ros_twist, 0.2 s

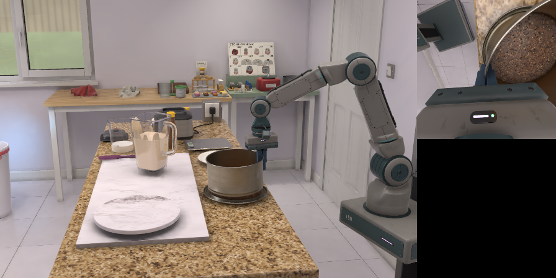R 466 -212 100, -5 0 -100, 98 -20 -5, 3. Base. Camera 1266 1238 669, -36 -89 -27, -93 38 -1

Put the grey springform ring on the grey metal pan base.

twist: {linear: {x: -0.013, y: 0.002, z: -0.034}, angular: {x: -0.04, y: -0.17, z: -0.01}}
gripper: {position: 0.000}
cmd_vel: {linear: {x: 0.000, y: 0.000}, angular: {z: 0.00}}
